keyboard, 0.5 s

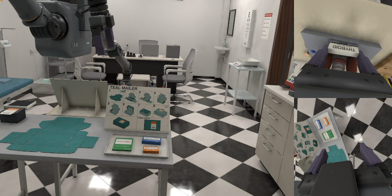R -151 99 984, 17 97 16, -21 19 -96, 94. L -165 621 2133, -3 94 -34, 100 2 -4, 79. Base. Camera 681, 1 28 96, 100 -4 0

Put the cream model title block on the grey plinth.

L> d2 f6 s4 k1 e1 x10
